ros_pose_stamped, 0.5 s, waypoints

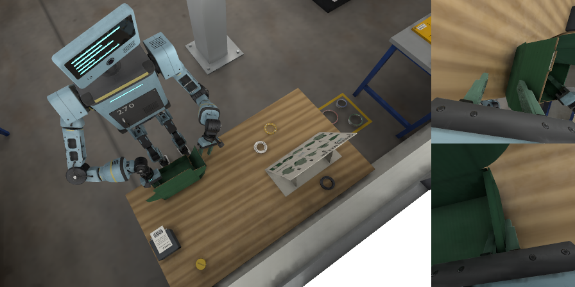R 432 -147 25, 48 -1 -88, -3 -100 0, 9. L 426 180 91, 25 -51 -83, -2 -86 52, 56. Base. Camera 911 66 1435, -35 14 -93, 53 84 -7
right_pose: {position: {x: 0.4325, y: -0.1468, z: 0.0245}, orientation: {x: 0.969, y: -0.015, z: 0.249, w: 0.002}}
right_gripper: {position: 0.0088}
left_pose: {position: {x: 0.4262, y: 0.1804, z: 0.0912}, orientation: {x: 0.955, y: 0.024, z: 0.122, w: 0.268}}
left_gripper: {position: 0.0556}
base: {forward: 0.0000, left: 0.0000, turn_left: 0.000}

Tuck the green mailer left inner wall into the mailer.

right_pose: {position: {x: 0.4332, y: -0.1467, z: 0.0236}, orientation: {x: 0.968, y: -0.014, z: 0.252, w: 0.003}}
right_gripper: {position: 0.0000}
left_pose: {position: {x: 0.4247, y: 0.1207, z: 0.1026}, orientation: {x: 0.957, y: 0.020, z: 0.107, w: 0.269}}
left_gripper: {position: 0.0558}
